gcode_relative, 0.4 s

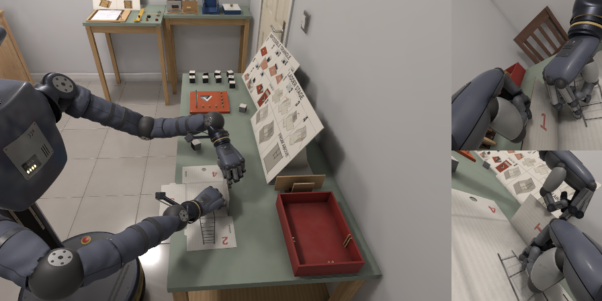R 610 107 831, 20 41 -89, 49 75 45, 0, tips 21 44 80, 17 47 124, 6 43 74, -10 40 66, -22 39 60. L 660 139 905, 22 -31 -93, -52 77 -38, 0, tips 21 -44 81, 18 -46 124, 6 -44 74, -10 -40 66, -22 -39 60. Base. Camera 720 -507 1627, -9 75 -66, 99 15 3

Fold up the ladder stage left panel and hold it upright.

T1 G91 G1 X-0.3 Y-1.4 Z12.6 A-0.8 B1.4 C-2.7 S0.0
T1 M100 (index) 0.0 1.3 0.4
T2 G91 G1 X-0.8 Y-0.5 Z-10.2
